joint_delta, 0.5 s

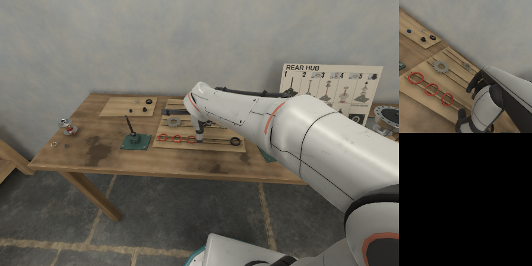R joints -39 -2 118 -43 40 42, 513 303 77, 2 -1 -100, 98 17 2, 32, tips 22 29 160, 22 104 162, 9 61 106, -14 57 93, -30 55 84. Torso joints 357. Base. Camera 18 177 604, 67 17 -72, 25 -97 0

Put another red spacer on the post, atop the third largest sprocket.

R460550495451469603501t500500500i500500500m500500500r500500500l501500500 B500500500
